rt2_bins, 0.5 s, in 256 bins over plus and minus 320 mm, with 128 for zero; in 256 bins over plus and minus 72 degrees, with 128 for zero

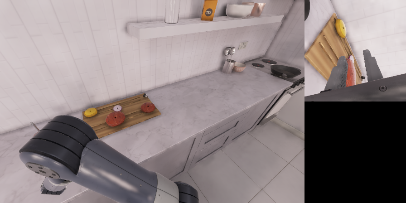R 536 286 153, 95 -26 -16, 16 -2 99, 30. Base. Camera 17 116 701, 69 -36 -63, -46 -89 0

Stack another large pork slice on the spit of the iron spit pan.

0 134 74 125 130 134 136 185 128 128 128
